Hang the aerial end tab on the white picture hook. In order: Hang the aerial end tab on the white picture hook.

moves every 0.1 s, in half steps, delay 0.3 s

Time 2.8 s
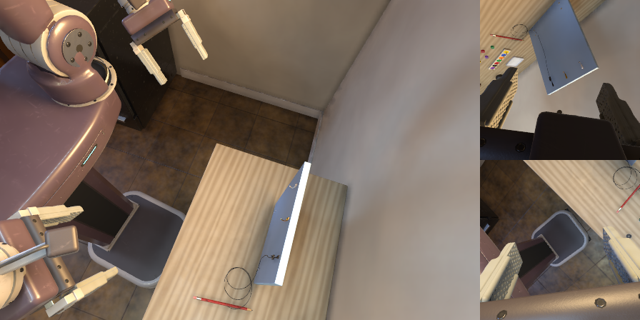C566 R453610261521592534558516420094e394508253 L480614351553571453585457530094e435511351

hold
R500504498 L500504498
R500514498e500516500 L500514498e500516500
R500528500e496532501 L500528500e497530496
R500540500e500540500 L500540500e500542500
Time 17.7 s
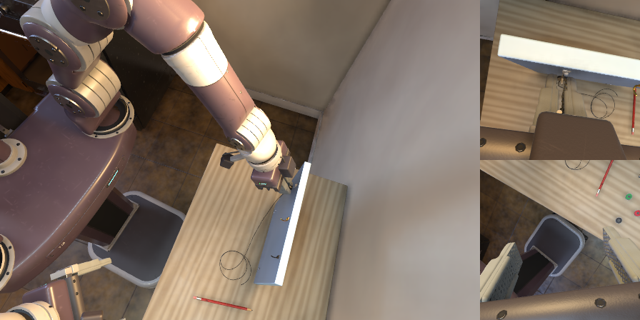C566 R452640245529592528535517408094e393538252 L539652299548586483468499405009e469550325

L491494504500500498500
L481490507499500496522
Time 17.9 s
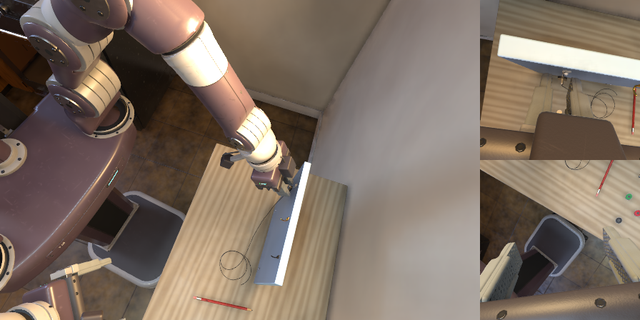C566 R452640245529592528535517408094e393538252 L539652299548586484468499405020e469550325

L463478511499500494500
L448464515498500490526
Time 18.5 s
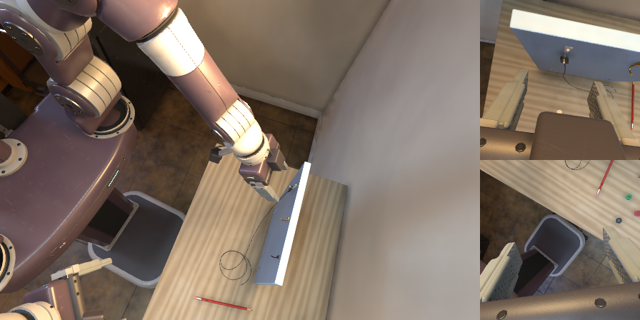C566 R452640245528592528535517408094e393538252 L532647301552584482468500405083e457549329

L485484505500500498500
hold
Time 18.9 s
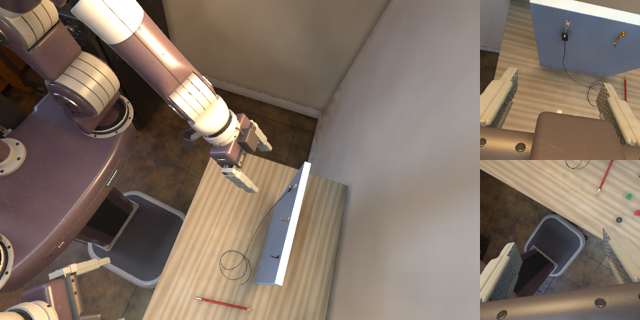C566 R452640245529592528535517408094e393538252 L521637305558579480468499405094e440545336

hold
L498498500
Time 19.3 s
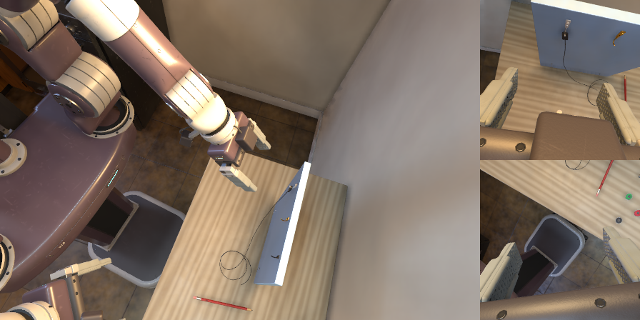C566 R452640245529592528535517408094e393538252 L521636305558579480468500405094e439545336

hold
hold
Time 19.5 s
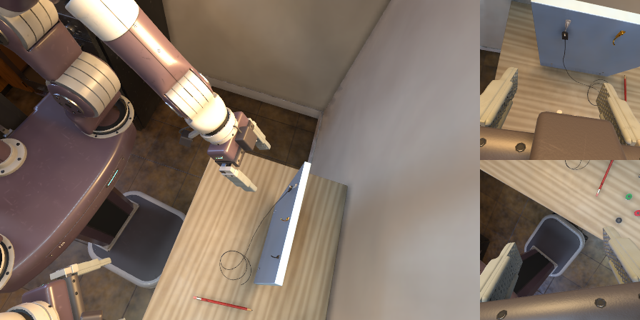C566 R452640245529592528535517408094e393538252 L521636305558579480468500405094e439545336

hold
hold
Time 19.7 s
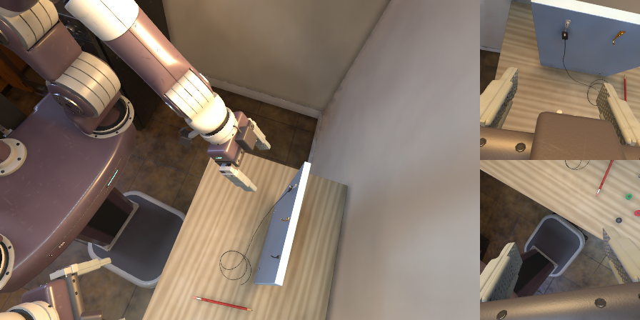C566 R452640245529592528535517408094e393538252 L521636305558579480468500405094e439545336

hold
hold
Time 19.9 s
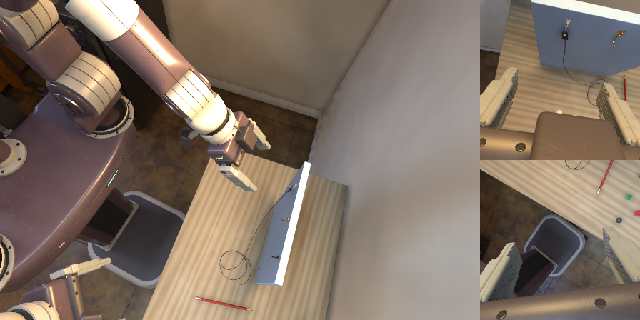C566 R452640245529592528535517408094e393538252 L521636305558579480468500405094e439545336

done
